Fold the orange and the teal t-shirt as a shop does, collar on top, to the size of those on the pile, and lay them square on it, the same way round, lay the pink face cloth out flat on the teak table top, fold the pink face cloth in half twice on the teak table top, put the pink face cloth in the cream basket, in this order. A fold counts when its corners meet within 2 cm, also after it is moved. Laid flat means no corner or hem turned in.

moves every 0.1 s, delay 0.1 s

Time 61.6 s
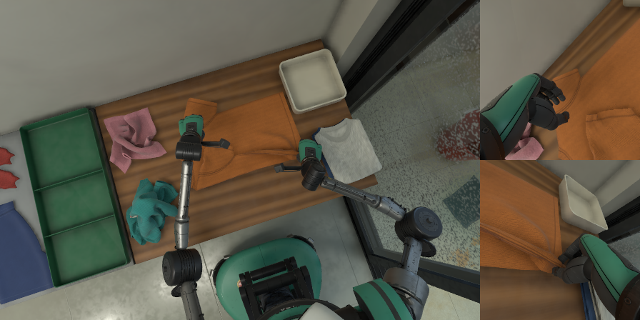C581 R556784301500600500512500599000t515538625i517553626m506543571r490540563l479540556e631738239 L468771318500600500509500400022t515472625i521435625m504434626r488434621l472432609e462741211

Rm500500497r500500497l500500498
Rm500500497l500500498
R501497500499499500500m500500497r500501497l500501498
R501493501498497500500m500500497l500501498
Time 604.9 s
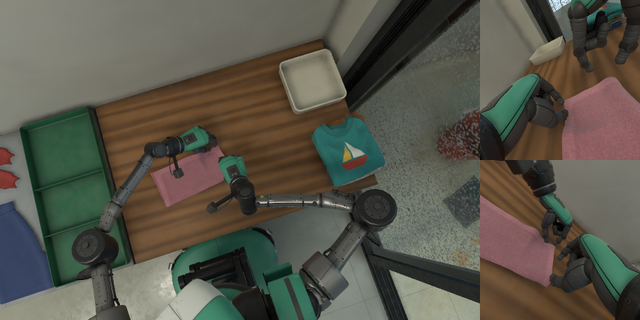C581 R492771286494599513461486591019t515523624i515571625m506543573r490541565l479539559e588707250 L477785308536593498421529446003t514467624i516440625m506456575r490460566l479461560e404730225

hold
R500500500
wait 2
R501499500500497500500t500505500i500495500 L500499500t500501500
R502498501499495500500 L500497500
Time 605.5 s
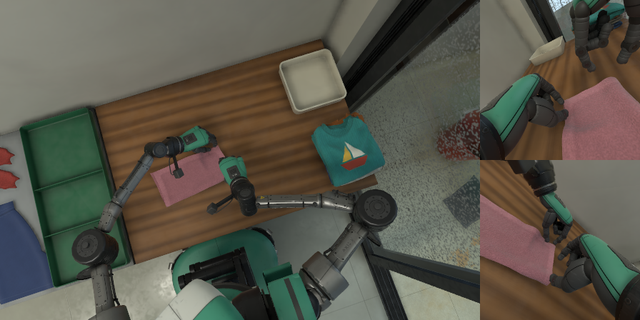C581 R492772285494599513461486591019t515523624i515571625m506543574r490541565l479539559e588707250 L477785308536593498421529446003t515467625i516440625m506456575r490460566l479461560e404730225

R504498501499493499500i500495500 L500495499
R504498502499492499500t500504500i500494500 L500493499
R504498501499491499500t500504500 L499493500
R503498501499490500500t500504500 L498493500
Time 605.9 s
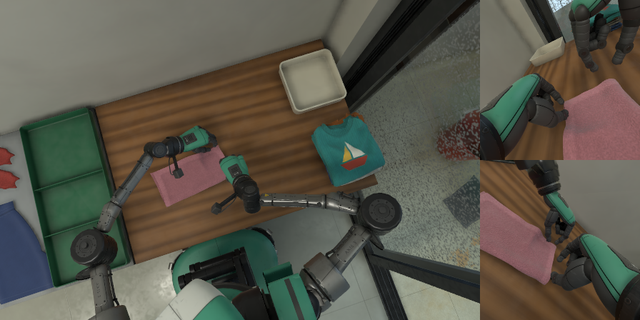C581 R493771286494599512453487587011t515528624i515565626m506543574r490541565l479539559e591706247 L477783308536593498421529447004t515467625i516440625m506456575r490460566l479461560e403729225

R503498501499489500500t500504499i501495499 L498493499t501499500
R503499502498488499500t500501500i500499500 L499493499
R503499502498487499500t500502499i500497499 L499493499t500499500
R502499502498486499500t500499500i500501500 L498494499
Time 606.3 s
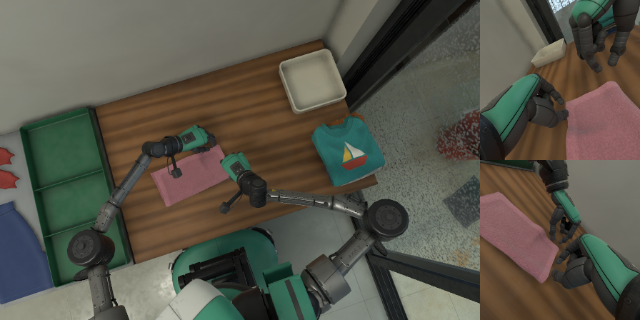C581 R494770286494599509440489579004t515533624i516560625m506543574r490541565l479539559e594706243 L476780308536593498421529446003t515467625i516440625m506456575r490460566l479461560e402728224

R501499502499485499500 L496495498
R500500502499484499500t500499501 L494496496
R498501504499483499500 L489497494
R496501506499482499500 L484497492
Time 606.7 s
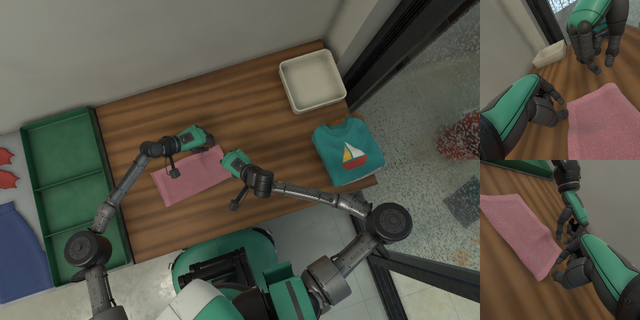C581 R495770287494600506425491566005t515532624i516561625m506543574r490541565l479539559e595706242 L475778307536593498421529446003t515466625i516440625m506456575r490460566l479461560e400727224

R494502509499481499500e490493511 L478497489
R493502511499480499500 L473497486e475496485
R492503514499480499500 L468498484e473496482
R491503514499480499500r500500501 L466498483500500500500e474497480
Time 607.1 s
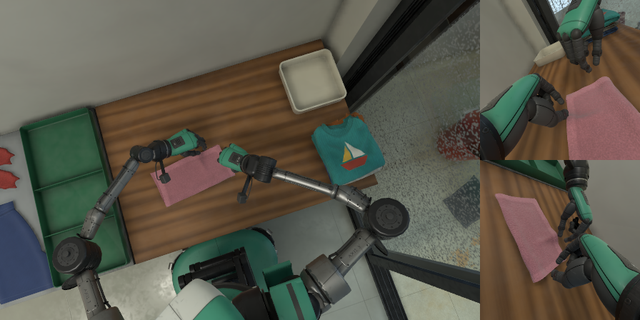C581 R493771290494600503411493544005t515532625i516561625m506543574r490541565l479539559e592703245 L467777303536593498421529446003t515466625i516440625m506456575r490460566l479461560e392726219

R491504514500480499500 L466498483e476498479
R491504513500479499500 L468498484
R491504511500479499500 L471499485
R491504510499480499500 L475499487
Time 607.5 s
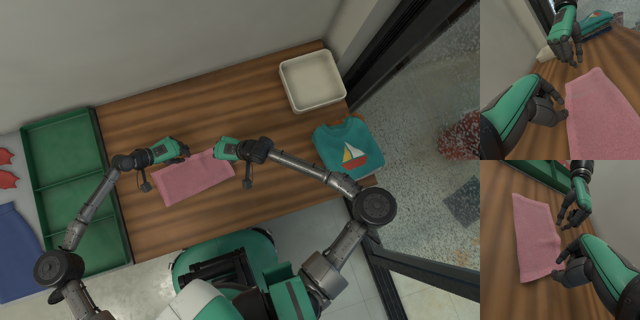C581 R489772296495600501402495518005t515532625i516561625m506543574r490541566l479539559e585703252 L453777296536593499421530446003t515466625i516440625m506456575r490460566l479461560e382725211

R491504508500484499500 L479500489
R492504507500487500500 L482500491
R493504506500490500500 L484501492
R493506505500491500500 L486501492
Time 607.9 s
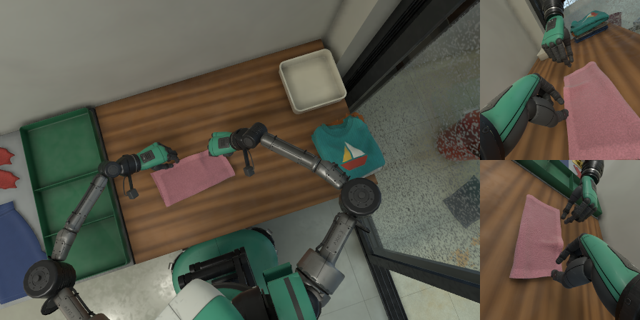C581 R486774300496600500400496495005t515532625i516561625m506543574r490541566l479539559e578706258 L444777292536593499421529446003t515466625i516440625m506456575r490460566l479461560e377726205

R492506504500491499500 L487503493
R493506504500491499500 L488503493e494498493
R493506504500492500500 L489503494
R493506503500493500500 L491503495
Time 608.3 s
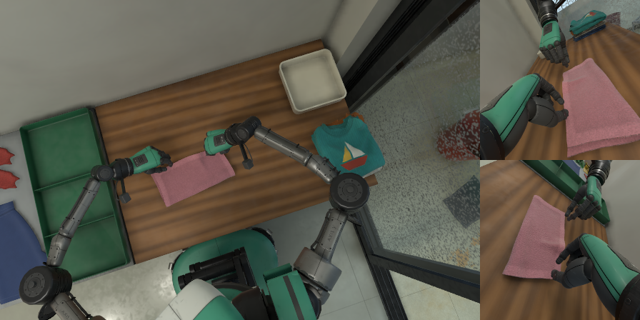C581 R483776302497600499402497482005t515532625i516561625m506543574r490541566l479539559e572709261 L439778289536593499421529446003t515466625i516440625m506456575r490460566l479461560e374726201

R493505502501493500500 L492503496
R493505501501493500500 L493503496
R494505501500494500500 L494503497
R495505501500495500500 L495503497
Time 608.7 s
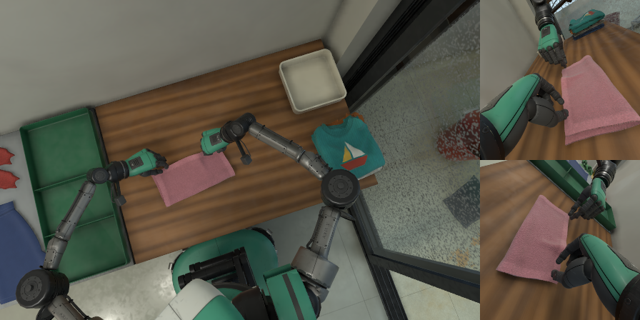C581 R480779303498600500404497472005t515532625i516561625m506543574r490541566l479539559e567711263 L435779287536593498421529446003t515466625i516440625m506456575r490460566l479461560e373726199

R496504501500495500500 L496502498
R496504501500496500500 L497502498
hold
L499501499
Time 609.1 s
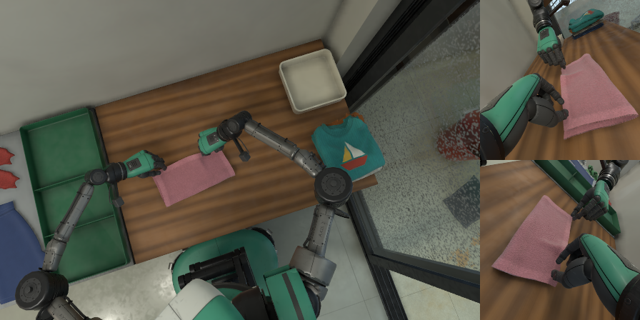C581 R478781303498600499406497466005t515532625i516561625m506543574r490541566l479539559e563712265 L434780286536593498421529446003t515466625i516440625m506456575r490460566l479461560e372727198

hold
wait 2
R500502500 L500502499
R501504500e498498501 L500505499
R501507500 L500507499
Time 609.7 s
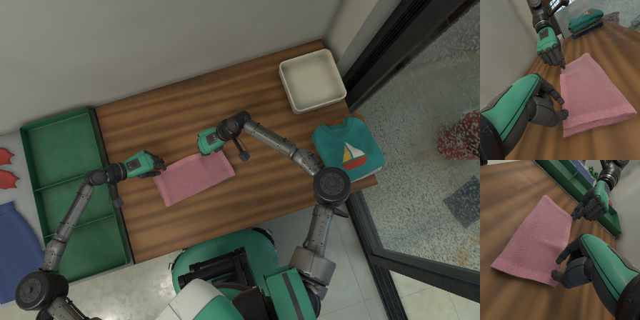C581 R478781303498600499406497466005t515532625i516561625m506543574r490541566l479539559e563713265 L433781286536593498421529446003t515466625i516440625m506456575r490460566l479461560e372727198

R501507501 L501508499
R501508500 L501508498
R500506500 L501507498
R500504500
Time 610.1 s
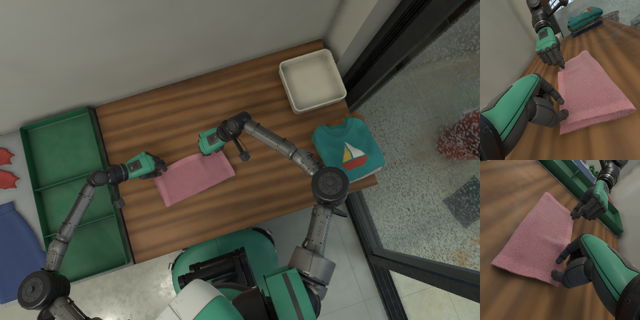C581 R478784304498600499406498466005t515532625i516561625m506543574r490541566l479539559e562713265 L433784286536593498421529446003t515466625i516440625m506456575r490460566l479461560e373728198

hold
Lt501501500
Ri499501501 Lt501502500
Rt499500500
L500501500
L498501499
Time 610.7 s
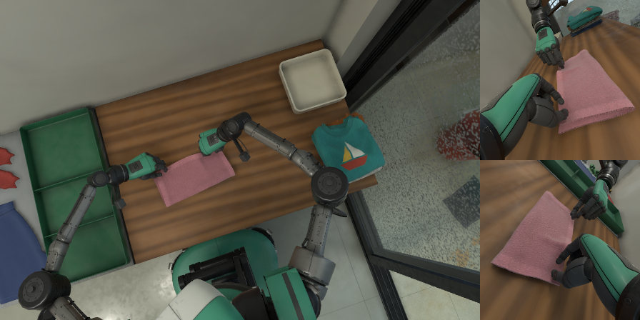C581 R478785304498600499406498466005t515533624i515561626m506543574r490541566l479539559e562714265 L433785285536593498421529446002t515466624i516440625m506456575r490460566l479461560e373729198

Rt499499500 L497500499
Ri500501500 L496500498t500503500
L495500498
Ri500502500 L494500498
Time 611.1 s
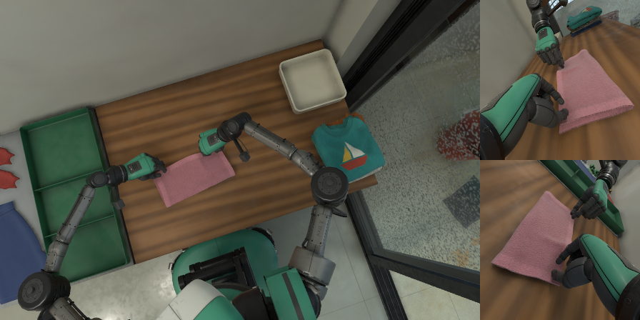C581 R478785304498600499406498466005t515533624i515561626m506543574r490541566l479539559e562714265 L432785285536593498421529446002t516466624i516440625m506456575r490460566l479461560e373729197

L494500498t500503501
L495500498t499504501
Ri499501500 L496500498
L496500499
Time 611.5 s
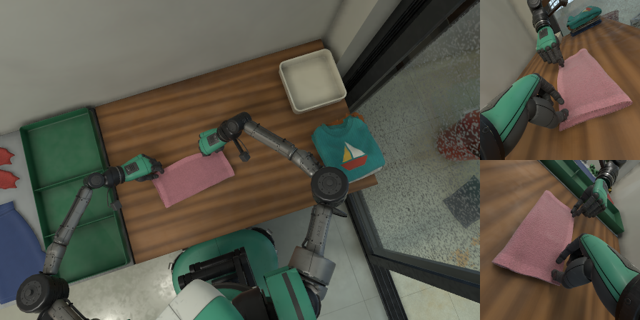C581 R478785304498600499406498466005t515533624i516562626m506543574r490541566l479539559e562714265 L430785284536593498421529446003t516466624i516440625m506456575r490460566l479461560e372729196

L497500499
Lt499503501
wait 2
L498501500
L497501499
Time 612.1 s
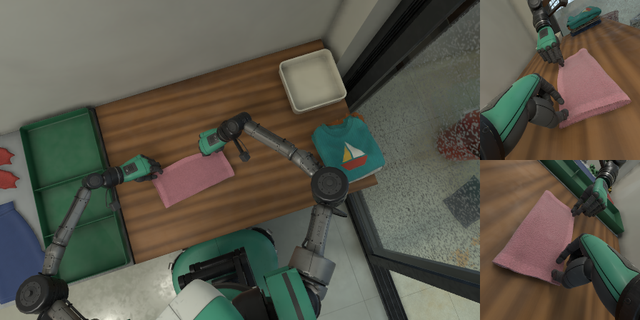C581 R478785304498600499406497466005t515533624i515562626m506543574r490541566l479539559e562714265 L429785284536593498421529446003t515466624i516440625m506456575r490460566l479461560e371729195

Rt500498500 L496500498t498504501
L496500498
L496500498
L496500499
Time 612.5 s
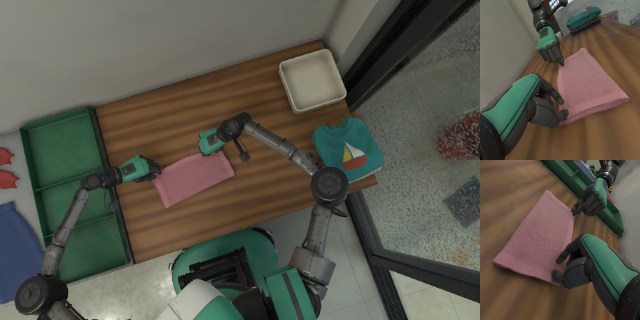C581 R478785304498600499406497466005t515532624i515562626m506543574r490541566l479539559e562714265 L428785283536593498421529446003t515466624i516440625m506456575r490460566l479461560e371729195

Lt499504501
hold
hold
R501498500t499495501i499504500
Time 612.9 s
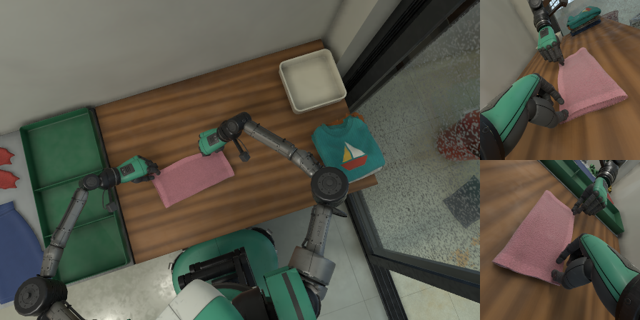C581 R478785304498600499406497466005t515532624i515562626m506543574r490541566l479539559e562714265 L427785283536593498421529446004t515467625i516440625m506456575r490460566l479461560e371729194

R500496500t500488501i499511499
R500494500t500480500i499518499
R500493500t501475499i500520499
R500492499i500516500 Lt499502501
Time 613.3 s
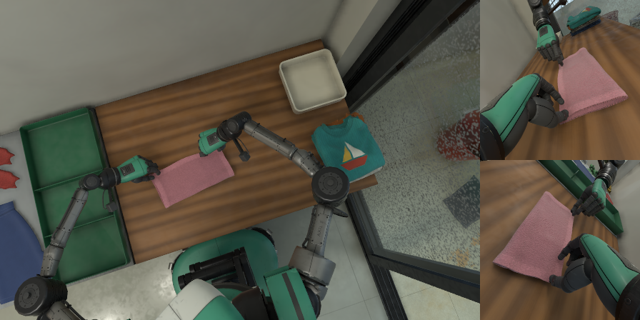C581 R478783304498600499406498466027t515518625i514575625m506543574r490541566l479539559e562713265 L427785283536593498421529446004t515468625i516440625m506456575r490460566l479461560e371729194

R500492499t500486500i500514501 L500501499
R499492499501499500500i500509501
R499491498t500497500
R496491492502499500500 Lt500502500
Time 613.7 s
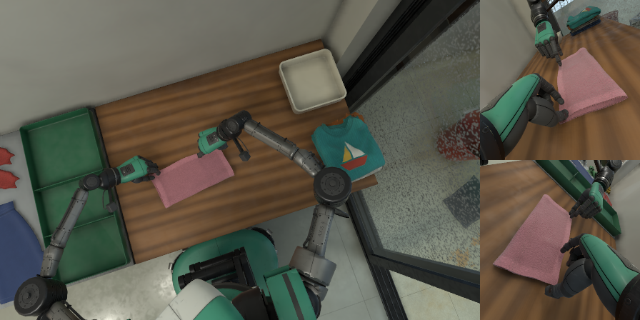C581 R478780303498600500406498465053t515500624i515593626m506543574r490541566l479539559e563712265 L427785283536593498421529446004t514467625i516440625m506456575r490460566l479461560e371729194

R494491487503499501500
R491491481503499501500
R489491478503499501500e506489498 Lt500502500
R488493475503498501500e505490498
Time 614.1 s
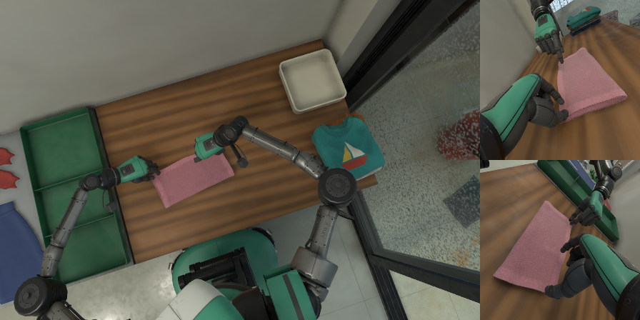C581 R475777298497600503407498464053t515501624i515593626m506543574r490541566l479539559e566710264 L427785283536593498421529446003t515467625i516440625m506456575r490460566l479461560e371729194

R488495475504498501500 Lt500502500
R489497477504498501500
R491498479503499501500
R492500480503499501500
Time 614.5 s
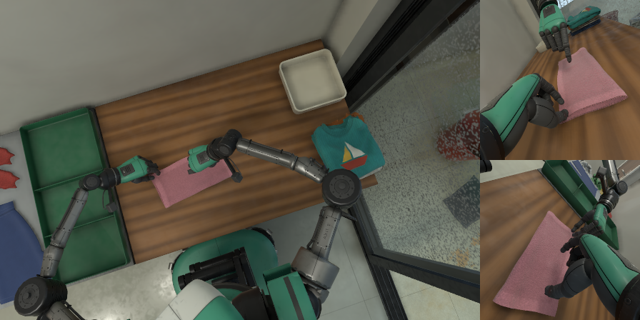C581 R471775288495599509408499461053t515501624i515593626m506543574r490541566l479539559e567707263 L427785283536593498421529446003t515467624i516440625m506456575r490460566l479461560e371729194

R492500481503499501500
R493500483503498501500
R493500484502499501500
R494501485502499501500 Lt501502500
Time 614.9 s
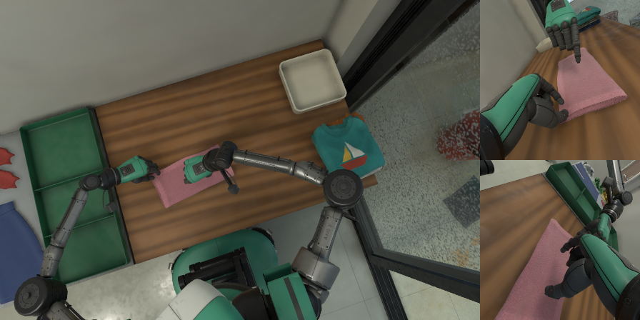C581 R468775281494599513408500460053t515501624i515593626m506543574r490541566l479539559e568705263 L427785283536593498421529446004t515467624i516440625m506456575r490460566l479461560e371729194

R495502486502499501500
R496502489502499501500e500495500
R496501491
R497500494 Lt500501501
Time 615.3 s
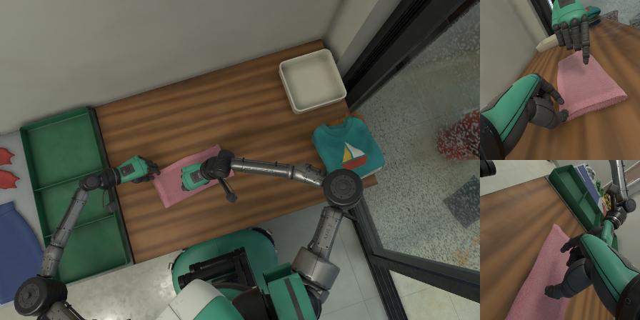C581 R466776276493599515409500459053t515501624i515593626m506543574r490541566l479539559e568705263 L427785283536593498421529446004t515467624i516440625m506456575r490460566l479461560e371729194

hold
hold
hold
L500498500t500505501i499496501
L500496500t500512500i499490500
